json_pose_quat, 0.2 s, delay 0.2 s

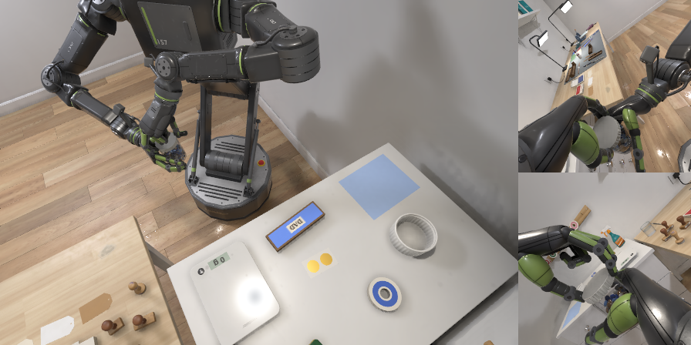R 370 84 136, -32 94 -7, 95 32 -3, 96, tips 15 -8 124, 21 107 124, 4 101 125, -12 100 122, -28 98 105. L 382 48 184, -3 2 -100, -85 52 4, 53, tips 5 -13 123, 25 -79 125, 8 -83 126, -10 -43 56, -22 -41 51. Camera 791 466 799, -50 -17 -85, -25 97 -5
{"right": {"position": [0.370, 0.084, 0.136], "rotation": [0.560, -0.435, -0.588, -0.390], "gripper": 0.096, "thumb": [0.015, -0.008, 0.124], "index": [0.021, 0.107, 0.124], "middle": [0.004, 0.101, 0.125], "ring": [-0.012, 0.100, 0.122], "little": [-0.028, 0.098, 0.105]}, "left": {"position": [0.382, 0.048, 0.184], "rotation": [0.010, 0.490, -0.872, -0.017], "gripper": 0.053, "thumb": [0.005, -0.013, 0.123], "index": [0.025, -0.079, 0.125], "middle": [0.008, -0.083, 0.126], "ring": [-0.010, -0.043, 0.056], "little": [-0.022, -0.041, 0.051]}}

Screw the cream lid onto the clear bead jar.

{"right": {"position": [0.375, 0.069, 0.137], "rotation": [0.560, -0.434, -0.589, -0.389], "index": [0.022, 0.107, 0.124], "ring": [-0.012, 0.101, 0.122], "little": [-0.029, 0.101, 0.104]}, "left": {"position": [0.384, 0.051, 0.185], "rotation": [0.008, 0.491, -0.871, -0.016], "gripper": 0.039, "thumb": [0.018, -0.055, 0.112], "index": [0.022, -0.060, 0.122], "middle": [0.007, -0.061, 0.120], "ring": [-0.011, -0.042, 0.056]}}
